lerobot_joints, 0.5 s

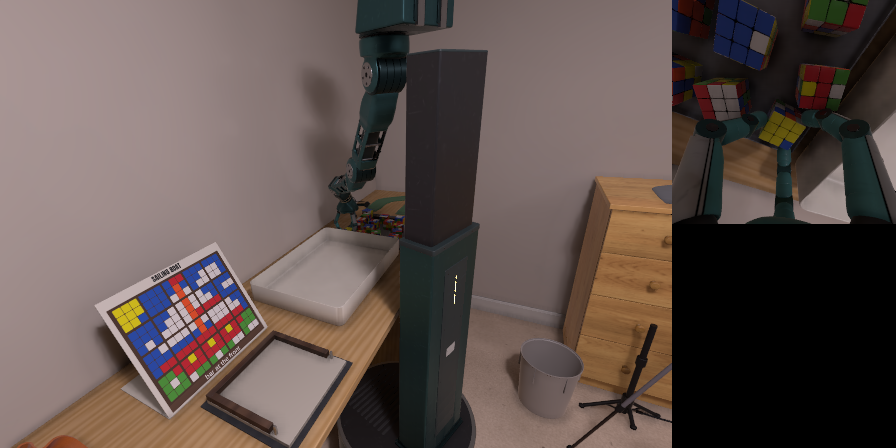R joints 20 24 47 -41 -53 -106, 484 -204 825, 0 0 -100, -29 96 0, 48, tips 0 -31 152, 28 16 153, -28 16 152. Torso joints 835. Base. Camera -584 768 1443, 71 -60 -38, -66 -75 -7
{"j1.pos": 19.5, "j2.pos": 24.0, "j3.pos": 47.4, "j4.pos": -40.6, "j5.pos": -53.0, "j6.pos": -106.3, "grip.pos": 32, "thumb_x.pos": 0.0, "thumb_y.pos": -31.3, "thumb_z.pos": 152.3, "index_x.pos": 28.2, "index_y.pos": 16.3, "index_z.pos": 152.5, "middle_x.pos": -28.0, "middle_y.pos": 16.2, "middle_z.pos": 152.2, "t1.pos": 835.1, "forward.pos": 0.0, "left.pos": 0.0, "turn_left.pos": 0.0}

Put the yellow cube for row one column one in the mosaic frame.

{"j1.pos": 19.6, "j2.pos": 19.8, "j3.pos": 66.5, "j4.pos": -35.1, "j5.pos": -64.7, "j6.pos": -117.0, "grip.pos": 20, "thumb_x.pos": 0.0, "thumb_y.pos": -17.3, "thumb_z.pos": 147.3, "index_x.pos": 11.2, "index_y.pos": 6.3, "index_z.pos": 145.5, "middle_x.pos": -12.0, "middle_y.pos": 7.2, "middle_z.pos": 145.2, "t1.pos": 835.1, "forward.pos": 0.0, "left.pos": 0.0, "turn_left.pos": 0.0}
